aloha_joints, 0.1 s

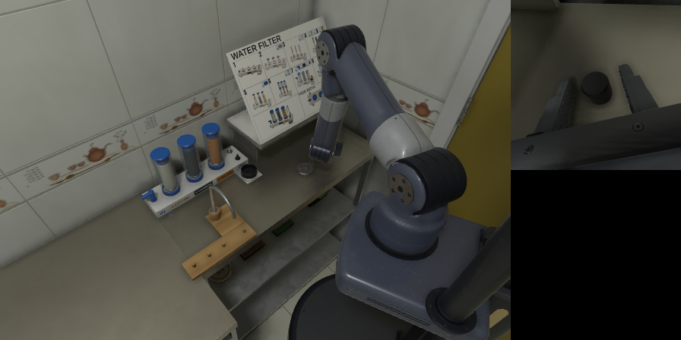R joints 40 74 99 -134 52 -6, 354 -414 797, 10 -83 -55, -99 -12 0, 52. Torso joints 571. Base. Camera 141 544 1614, 35 -62 -71, -89 -46 -3
[0.703, 1.287, 1.728, -2.335, 0.902, -0.106, 0.48, 0.571, 0.000, 0.000, 0.000]

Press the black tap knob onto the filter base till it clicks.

[0.702, 1.289, 1.729, -2.337, 0.906, -0.102, 0.12, 0.571, 0.000, 0.000, 0.000]
